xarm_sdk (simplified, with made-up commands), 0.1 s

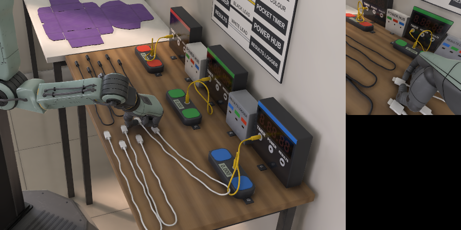R 398 203 783, -25 16 -96, 56 83 -1, 3, tips 23 39 128, 24 70 131, 8 53 82, -13 48 73. Base. Camera 1005 -902 1702, -34 75 -57, 90 43 4
arm.set_servo_cartesian([398.5, 202.6, 783.4, -179.6, -17.2, 146.1])
arm.set_gripper_position(23)
arm.move_thumb(22.6, 39.1, 128.1)
arm.move_index(24.4, 69.9, 130.8)
arm.move_middle(8.3, 52.5, 81.8)
arm.move_ring(-13.4, 48.2, 73.1)
base.move(0.0, 0.0, 0.0)

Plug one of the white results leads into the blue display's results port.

arm.set_servo_cartesian([398.5, 202.7, 793.3, -179.8, -17.2, 146.1])
arm.set_gripper_position(0)
arm.move_thumb(23.6, 48.4, 124.2)
arm.move_index(26.1, 59.0, 125.6)
arm.move_middle(8.3, 52.5, 77.8)
arm.move_ring(-13.4, 49.2, 70.2)
